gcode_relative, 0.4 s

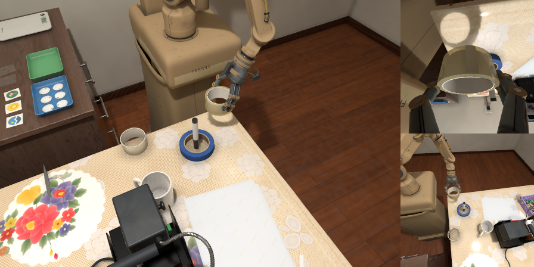R 313 19 118, -3 -53 -84, 100 -5 0, 85, tips 0 -49 123, 10 50 124, -10 49 124. Camera 883 -314 738, -58 26 -77, 44 90 -2

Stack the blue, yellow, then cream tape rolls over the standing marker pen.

G91 G1 X27.9 Y-48.7 Z61.4 A-0.1 B0.1 C0.6 S69.9
